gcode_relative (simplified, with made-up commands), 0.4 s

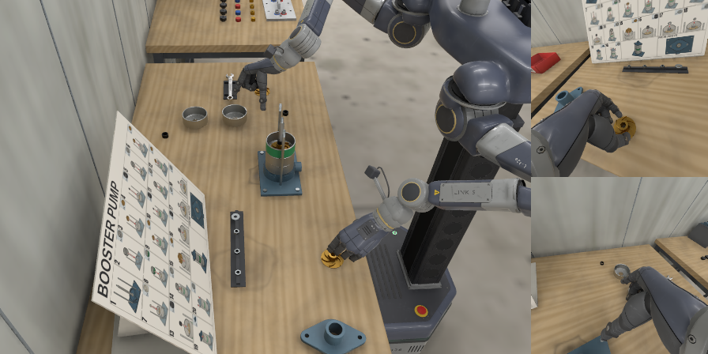R 545 -117 194, 27 28 -92, 72 -70 0, 67, tips 15 -10 124, 15 101 125, 6 43 74, -10 40 66, -22 39 60. L 339 314 55, 22 -33 -92, -82 -57 1, 19, tips 15 -23 125, 15 -70 125, 6 -44 74, -10 -40 66, -21 -39 59. Base. Camera 586 985 959, -6 -71 -70, -100 7 2

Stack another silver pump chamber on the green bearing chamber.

T1 G91 G1 X16.7 Y-70.7 Z-56.2 A0.1 B0.0 C6.5 S66.5
T2 G91 G1 X0.0 Y0.0 Z0.0 A0.0 B0.0 C0.0 S18.9
